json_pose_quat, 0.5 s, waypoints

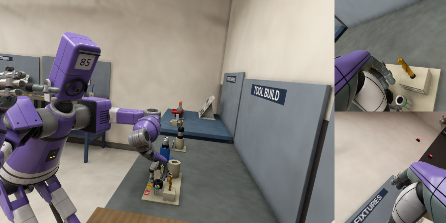R 458 -336 495, 92 39 10, 35 -89 28, 96, tips 15 -12 123, 21 106 124, 4 106 125, -13 107 122. L 518 160 86, 0 0 -100, -40 -92 0, 40, tips 15 -20 124, 23 -75 125, 6 -74 125, -10 -40 67. Base. Camera 915 -634 550, -43 89 -18, 89 45 10
{"right": {"position": [0.458, -0.336, 0.495], "rotation": [0.045, -0.633, -0.226, -0.739], "gripper": 0.096, "thumb": [0.015, -0.012, 0.123], "index": [0.021, 0.106, 0.124], "middle": [0.004, 0.106, 0.125], "ring": [-0.013, 0.107, 0.122]}, "left": {"position": [0.518, 0.160, 0.086], "rotation": [0.001, -0.979, 0.204, 0.001], "gripper": 0.040, "thumb": [0.015, -0.020, 0.124], "index": [0.023, -0.075, 0.125], "middle": [0.006, -0.074, 0.125], "ring": [-0.010, -0.040, 0.067]}, "base": [0.000, 0.000, 0.000]}

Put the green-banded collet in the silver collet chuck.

{"left": {"position": [0.518, 0.160, 0.062], "rotation": [0.001, -0.979, 0.204, 0.000], "gripper": 0.034, "thumb": [0.015, -0.026, 0.123], "index": [0.023, -0.072, 0.125], "middle": [0.006, -0.072, 0.125], "ring": [-0.010, -0.040, 0.065]}}
